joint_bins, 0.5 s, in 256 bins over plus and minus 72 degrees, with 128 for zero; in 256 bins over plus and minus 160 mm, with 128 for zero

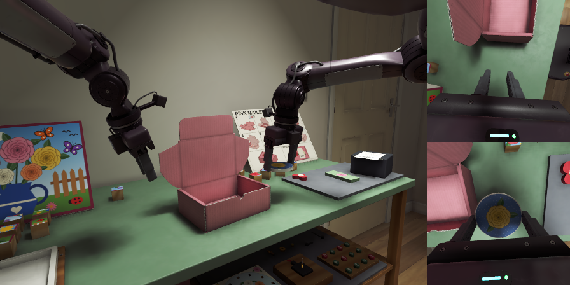R joints 25 38 -42 92 -73 -50 110, 457 -199 118, 17 0 -99, 2 -100 0, 88. L joints 33 53 -51 96 -62 -19 23, 476 199 160, 18 -33 -93, -98 -6 -17, 31. Torso joints 917. Base. Camera -93 346 323, 85 -49 -17, -50 -86 -3

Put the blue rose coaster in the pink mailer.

140 98 118 108 127 114 132 173 128 128 128 128 128 128 128 72 128 128 128 128
